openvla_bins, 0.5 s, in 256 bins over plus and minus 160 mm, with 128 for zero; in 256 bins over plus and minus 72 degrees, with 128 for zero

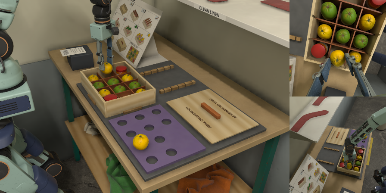R -168 -145 1325, 0 84 54, -53 46 -72, 47. Base. Camera 700, 0 -84 -54

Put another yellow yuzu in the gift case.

128 138 133 128 128 128 80 128 128 128
